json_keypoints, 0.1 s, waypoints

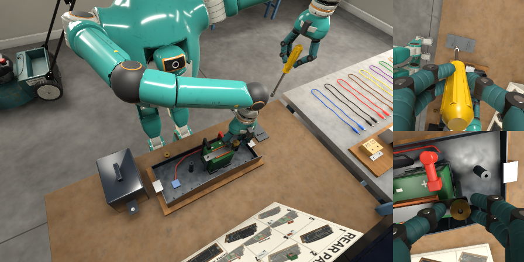R 478 93 151, 1 3 -100, 12 99 3, 29, tips 0 -24 146, 12 22 147, -12 23 147. L 390 318 364, 0 0 -100, 99 16 0, 13, tips 0 16 145, 12 -12 145, -12 -16 146. Base. Camera 704 -227 742, -46 31 -83, 47 88 6
{"right": {"points": [476.8, 90.0, 270.8, 474.8, 68.5, 150.2, 480.8, 117.5, 151.5], "thumb": [0.0, -23.8, 145.6], "index": [11.5, 22.4, 146.8], "middle": [-11.5, 22.8, 146.6]}, "left": {"points": [390.5, 317.8, 484.4, 406.6, 320.2, 364.4, 374.1, 314.8, 364.5], "thumb": [0.0, 15.9, 144.8], "index": [11.5, -11.9, 144.8], "middle": [-11.5, -16.4, 145.5]}, "base": [0.0, 0.0, 0.000]}

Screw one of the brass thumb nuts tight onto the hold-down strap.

{"right": {"points": [478.5, 91.3, 270.7, 482.6, 69.2, 150.3, 473.9, 118.1, 151.2], "thumb": [0.0, -23.7, 145.4], "index": [11.5, 22.7, 146.5], "middle": [-11.5, 23.2, 146.2]}, "left": {"points": [390.5, 317.9, 484.8, 400.4, 318.6, 364.8, 380.7, 315.2, 364.8], "thumb": [0.0, -5.0, 134.9], "index": [11.5, -1.8, 140.7], "middle": [-11.5, 3.6, 136.5]}, "base": [-0.2, 0.3, -0.001]}
